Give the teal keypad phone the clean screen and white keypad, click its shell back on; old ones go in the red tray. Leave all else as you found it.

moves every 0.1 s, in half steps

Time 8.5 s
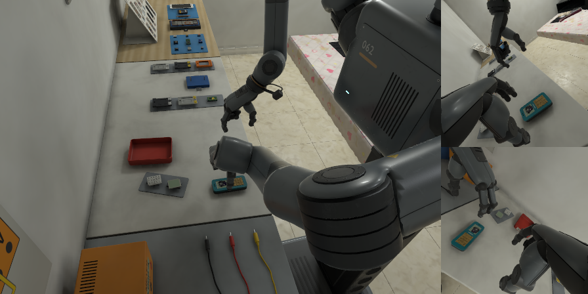C545 R516658438507600502401507485047t517503623i527589624m506544575r487540567e542529481 L506663391500600502521502402075t517499623i528408625m506407625r487460567e534567296

R483502517501506512500e540538556
R486506516502508510500e546548561
R491512514503508508500e551560561
R498518508504508506500e553570560
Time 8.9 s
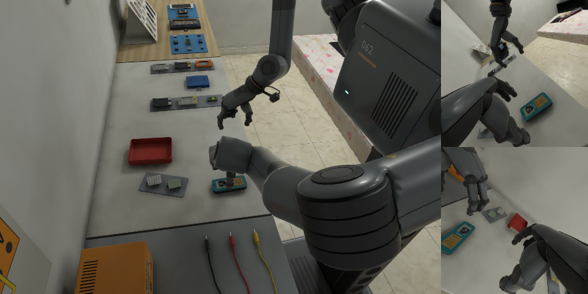C545 R513660441500600503400501491047t517503623i527589624m506544575r487540567e552539493 L506663391500600502521502402075t517499623i528408625m506407625r487460567e534567296

R504522500503506504500
R511526492503504499500e554590545
R516532479502502496500e551598537
R521532464500498496500
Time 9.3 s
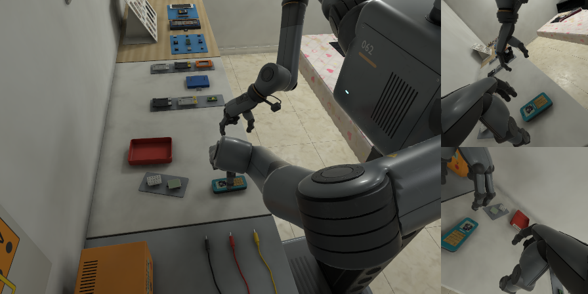C545 R516666439502600505400502493047t517503623i527589624m506544575r487540567e563558503 L506663391500600502521502402075t517499623i528408625m506407625r487460567e534567296

R526532459499496493500
R526530453498494490500
R525526447498492490500e529586500
R525520447498490490500e525578494
